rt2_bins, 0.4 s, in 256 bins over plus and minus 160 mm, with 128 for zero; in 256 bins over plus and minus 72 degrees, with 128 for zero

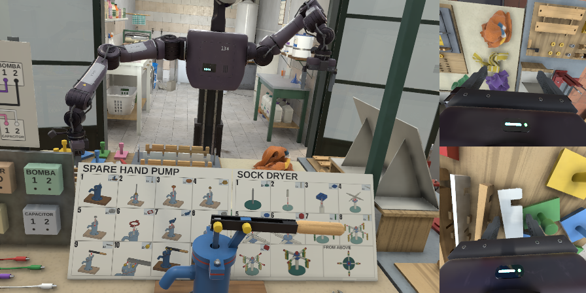R 459 -570 40, 0 0 -100, -92 -39 0, 57. L 400 407 422, 0 0 -100, 0 100 0, 110. Base. Camera 1864 -144 664, -94 10 -34, 8 99 8

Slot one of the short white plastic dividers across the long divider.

0 128 128 128 128 128 128 216 128 128 128 128 128 128 0 128 128 128
